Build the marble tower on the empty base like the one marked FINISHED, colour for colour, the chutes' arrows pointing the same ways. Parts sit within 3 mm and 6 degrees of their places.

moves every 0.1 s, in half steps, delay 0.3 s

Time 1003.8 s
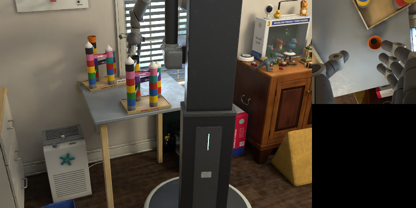C525 R458660762488599500503501600067t500454676i530544678m500544678r470544678e501538687

R498556515
R497534505
R496514501
hold
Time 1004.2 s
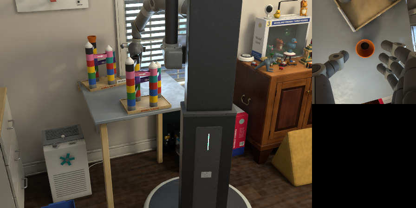C525 R458676769487599501508500600067t500454676i530544678m500544678r470544678e503559691

hold
hold
hold
R500514500
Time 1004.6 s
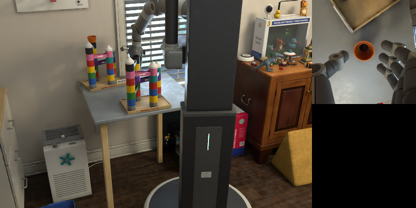C525 R457678770487599501508500600067t500454676i530544678m500544678r470544678e503560691

R500530500
R500538500
R500536500t500504500i500496500m500496500r500496500
R502530499t500505500i500490500m500490500r500490500
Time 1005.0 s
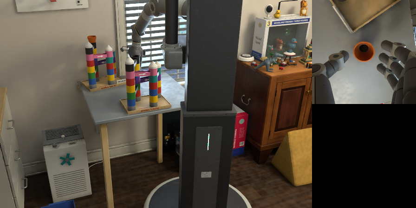C525 R457681770487599501508500600067t500454676i530544678m500544678r470544678e503564691

R500522500t500505500m500495500r500495500
R500514500t500505500i500495500m500495500r500495500
R500508500t500505500i500497500m500496500r500497500
Rt500505500
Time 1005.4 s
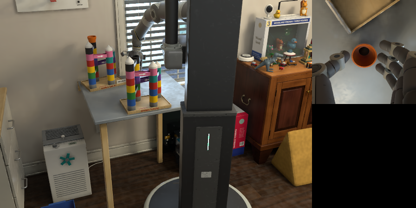C525 R457688770487599501508500600057t500457676i530537678m500538678r470538678e504571691

Rt500504499i500498500m500498500
Rt500511497i500495499m500494499r500495499
Rt500517495i500492498m500490497r500493498
R500496500t500513497i500494499m500491498r500495499
